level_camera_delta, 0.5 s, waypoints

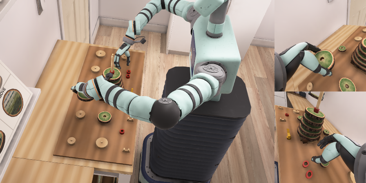R 28 987 1132, 19 94 -30, -86 0 -52, 39, tips 13 13 105, 20 65 105, 5 65 105. L -123 888 822, 14 91 38, 93 1 -36, 74, tips 13 3 104, 18 -85 106, 4 -84 105. Base. Camera 1083, 7 72 69, 99 -10 0

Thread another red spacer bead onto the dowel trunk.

R528539506499497501501t500500500i500500500m500500500 L535412584500512499485t501496501i500502501m500501500 B500500500
